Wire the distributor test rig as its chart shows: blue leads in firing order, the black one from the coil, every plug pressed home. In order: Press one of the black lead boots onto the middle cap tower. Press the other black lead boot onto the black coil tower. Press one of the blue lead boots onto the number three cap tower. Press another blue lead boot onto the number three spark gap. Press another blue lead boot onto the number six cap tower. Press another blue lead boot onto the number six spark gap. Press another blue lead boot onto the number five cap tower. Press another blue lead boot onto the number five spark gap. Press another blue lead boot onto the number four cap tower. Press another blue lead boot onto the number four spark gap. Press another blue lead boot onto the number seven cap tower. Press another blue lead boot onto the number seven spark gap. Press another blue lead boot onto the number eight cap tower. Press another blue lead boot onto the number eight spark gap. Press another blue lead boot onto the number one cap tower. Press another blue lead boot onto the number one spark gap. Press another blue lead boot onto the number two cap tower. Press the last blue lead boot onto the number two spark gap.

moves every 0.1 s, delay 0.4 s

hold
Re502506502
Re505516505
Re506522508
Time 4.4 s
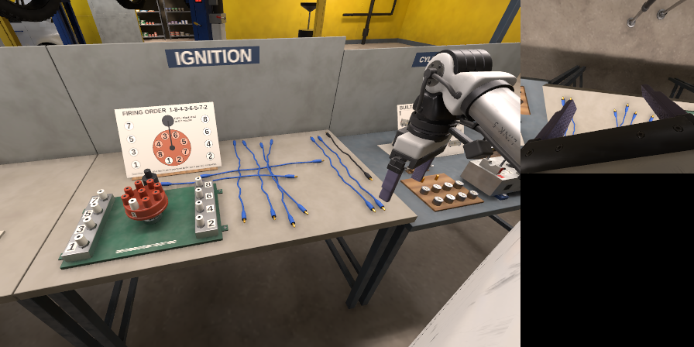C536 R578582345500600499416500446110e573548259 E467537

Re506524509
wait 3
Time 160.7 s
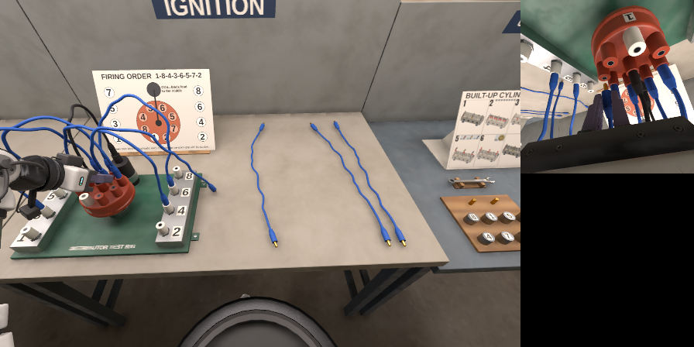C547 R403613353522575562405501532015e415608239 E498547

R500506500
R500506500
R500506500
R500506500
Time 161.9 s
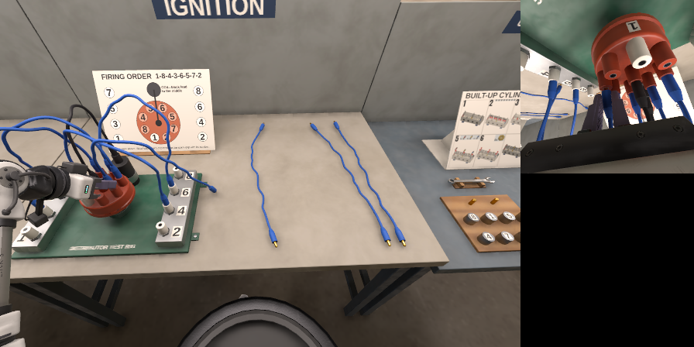C547 R402619353522574564405500532015e417612238 E498547

hold
hold
hold
R500506501
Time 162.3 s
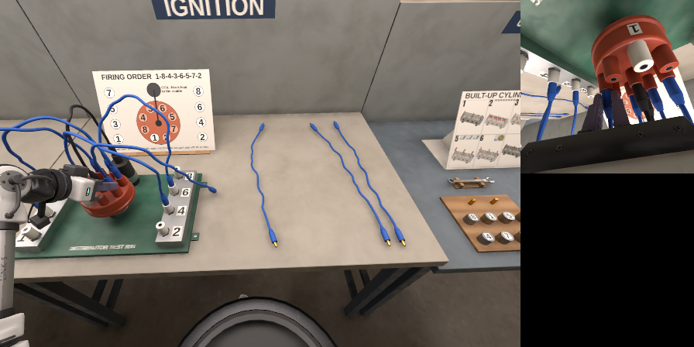C547 R402620353522573565405500532015e418614238 E498547

R500501500498500500513
R500500500
hold
R500500500499500500500
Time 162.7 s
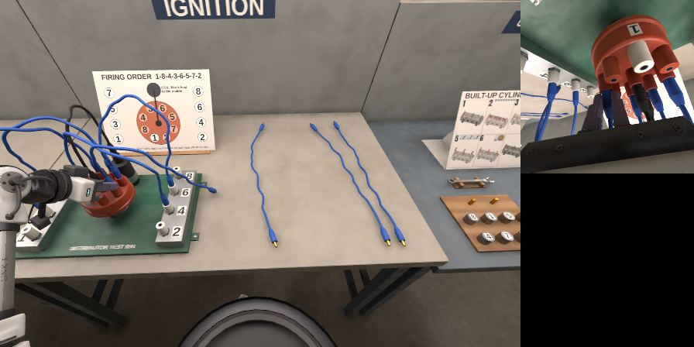C547 R402620353522573565405500532015e418614238 E498547

R500499499
R498495492e499494494
R495490484
R493482476500498500500
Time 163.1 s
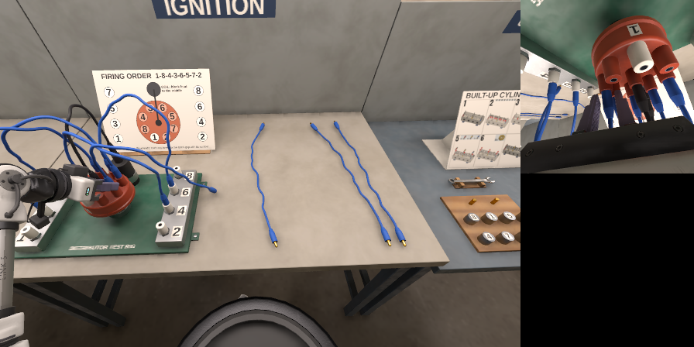C547 R402620353522574564405500532028e418614237 E498547

R494477471499495499500
R500475473498488499500
R506477478498481499500e502490476
R510480482497478498500e501488478
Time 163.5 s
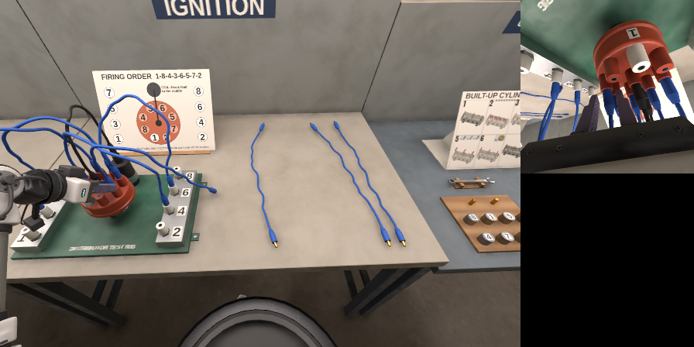C547 R401618350522574564405501532028e417612235 E498547

R511483485497477497500
R514485488497478497500
R517487490497479497500
R522488492496481496500
